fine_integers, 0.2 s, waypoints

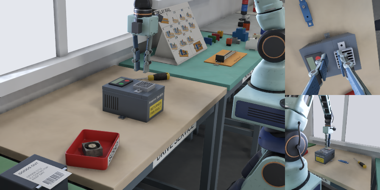R 465 126 170, -1 0 -100, -100 -2 1, 27. Base. Camera -253 1296 593, 48 -80 -36, -85 -53 3
46465,12613,17012,22452,-21957,-96,2656,0,0,0

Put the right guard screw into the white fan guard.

48358,8015,16512,22447,-21920,-73,2656,-4,18,0
